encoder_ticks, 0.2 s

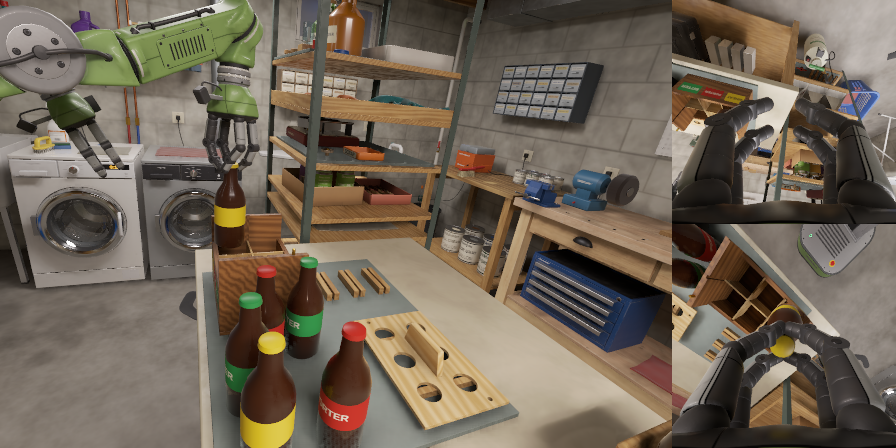R joints -26 41 56 17 104 163 -3, 572 36 282, -5 -7 -100, -71 71 -2, 0, tips 20 -4 146, 18 7 146, -18 4 145, -18 -7 145. L joints -4 -62 70 128 53 -141 -19, 337 189 241, 44 0 -90, -21 97 -11, 23, tips 19 20 146, 18 -20 147, -18 -20 146, -18 20 146. Torso joints 827. Base. Camera 505 -670 431, 38 86 -34, 93 -36 11
1750,2517,2680,2238,3234,3899,2014,0,20,-4,146,18,7,146,-18,4,145,-18,-7,145,2007,1343,2845,3499,2653,441,1835,23,19,20,146,18,-20,147,-18,-20,146,-18,20,146,827,0,0,2048

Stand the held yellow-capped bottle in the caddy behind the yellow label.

1748,2510,2697,2231,3230,3904,2011,0,18,12,138,18,-14,135,-18,-14,134,-18,12,135,2005,1339,2842,3507,2651,441,1836,23,19,20,146,18,-19,147,-18,-20,146,-18,20,146,828,1,0,2047
